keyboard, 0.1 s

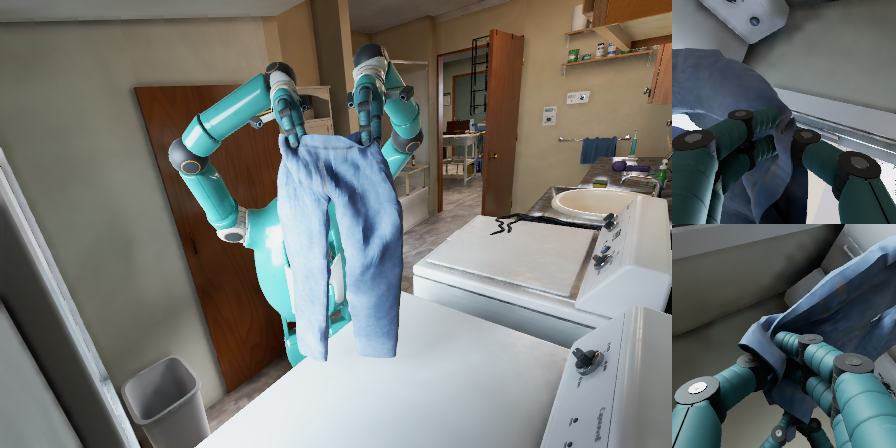R -77 45 572, 16 56 -81, 13 80 58, 0, tips 0 -10 146, 12 1 147, -12 3 148. L 48 48 542, -16 60 -78, -15 -80 -59, 0, tips 0 3 145, 12 -11 146, -12 -10 146. Base. Camera 598, -4 34 94, 99 11 0

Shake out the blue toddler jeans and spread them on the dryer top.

R> a5 s4 k1 e1 L> a6 s7 k1 e1
